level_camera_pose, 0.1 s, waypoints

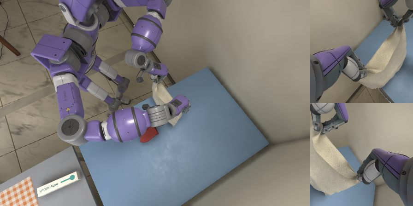R 129 767 270, 32 95 -1, 62 -20 76, 0, tips 15 30 123, 20 44 123, 5 43 124, -12 47 122. L 30 792 433, 0 100 0, -98 0 -19, 0, tips 16 -29 123, 22 -42 123, 4 -44 124, -13 -46 121. Base. Camera 1785, 1 93 36, 100 -1 0
R532692318532595499562480576000t500500500i500500500m500500500r500500500 L508698358500600500402500481000t500500500i500500500m500500500r500500500 B500500500

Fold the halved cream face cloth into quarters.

R543699324534594502561477576000t501508498i500495498 L517705364500600500402500481000t501485496i497505498m500503497
